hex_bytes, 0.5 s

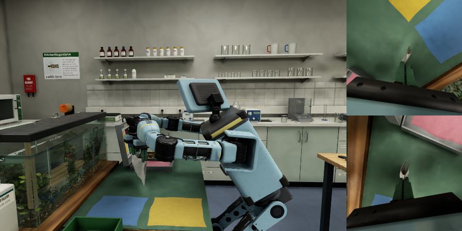R -256 404 1384, -3 100 2, 87 1 49, 2. L -171 403 1237, -1 100 2, -87 0 -49, 2. Base. Camera 579, 0 12 99, 100 1 0

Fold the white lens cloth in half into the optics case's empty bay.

7557DF79581783F3FEFFF87157A7A17F37E83EEF3A800800800
